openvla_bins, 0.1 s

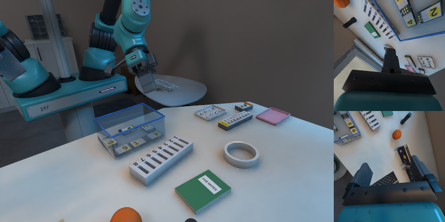R -288 -79 358, 62 76 18, 29 -1 -96, 94. L -51 -69 613, 35 93 -10, 27 1 96, 0. Camera 383, -3 -89 -45

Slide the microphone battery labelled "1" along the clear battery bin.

128 128 128 128 128 128 255 125 136 124 124 102 130 0
